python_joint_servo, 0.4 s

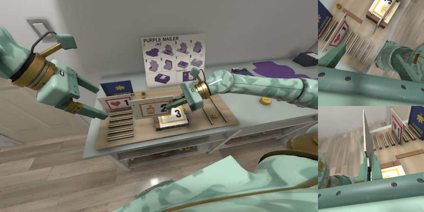R joints 55 78 -61 129 -63 40 -70, 391 -159 173, 17 89 -43, 98 -20 -3, 4. L joints 121 44 -96 121 130 -73 16, 415 68 267, 8 -46 -88, -99 -17 0, 110. Torso joints 296. Base. Head -21 51. Camera 153 -28 505, 58 -22 -78, -36 -93 0
right.servo_j([0.952, 1.366, -1.071, 2.250, -1.098, 0.693, -1.219])
right.gripper.move(0.004)
left.servo_j([2.107, 0.768, -1.674, 2.118, 2.273, -1.274, 0.282])
left.gripper.move(0.110)
torso.move(0.296)
base.move(0.000, 0.000, 0.000)
head.move(-0.366, 0.894)

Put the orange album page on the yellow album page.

right.servo_j([0.970, 1.321, -1.077, 1.992, -0.969, 1.109, -1.145])
right.gripper.move(0.000)
left.servo_j([2.108, 0.767, -1.675, 2.118, 2.273, -1.275, 0.283])
